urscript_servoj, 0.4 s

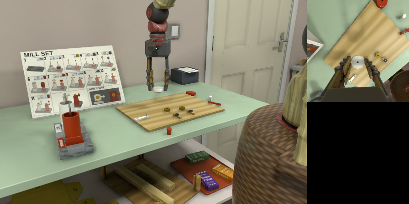R joints -1 19 32 85 0 44 51, 630 8 970, 0 0 -100, -77 -64 0, 46. Torso joints 269. Camera -176 615 1253, 77 -55 -33, -59 -81 -2
servoj([-0.0137, 0.3388, 0.5570, 1.4752, -0.0027, 0.7607, 0.8900])
rq_move(166)
set_torso([0.269])

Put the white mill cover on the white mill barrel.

servoj([-0.1453, 0.3136, 0.5071, 1.4517, -0.0022, 0.8664, 1.0205])
rq_move(170)
